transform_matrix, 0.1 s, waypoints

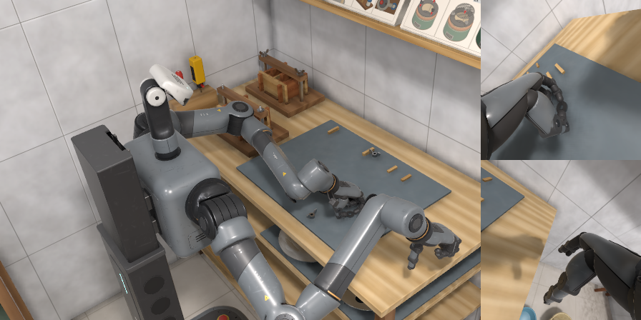R 464 -522 120, 0 0 -100, 98 -20 0, 90, tips 16 -8 123, 28 97 126, 6 101 125, -13 41 67. L 500 -196 9, 1 0 -100, -99 14 -1, 9, tips 17 -27 108, 25 -62 109, 6 -44 72, -13 -40 64. Base. Camera -337 -1099 1163, 38 70 -60, 83 -55 -12
right matrix: 0.204 0.979 -0.001 0.464 0.979 -0.204 -0.002 -0.522 -0.002 -0.001 -1.000 0.120; gripper: 0.090; thumb: 0.016 -0.008 0.123; index: 0.028 0.097 0.126; middle: 0.006 0.101 0.125; ring: -0.013 0.041 0.067
left matrix: -0.136 -0.991 0.012 0.500 -0.991 0.136 -0.003 -0.196 0.002 -0.012 -1.000 0.009; gripper: 0.009; thumb: 0.017 -0.027 0.108; index: 0.025 -0.062 0.109; middle: 0.006 -0.044 0.072; ring: -0.013 -0.040 0.064
base: 0.000 0.000 0.000

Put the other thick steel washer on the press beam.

right matrix: 0.204 0.979 -0.002 0.465 0.979 -0.204 -0.002 -0.522 -0.003 -0.002 -1.000 0.120; gripper: 0.091; index: 0.029 0.102 0.125; ring: -0.013 0.040 0.066
left matrix: -0.136 -0.991 0.011 0.501 -0.991 0.136 -0.003 -0.195 0.001 -0.012 -1.000 0.013; gripper: 0.000; thumb: 0.018 -0.030 0.107; index: 0.025 -0.058 0.107; middle: 0.006 -0.044 0.069; ring: -0.013 -0.040 0.061
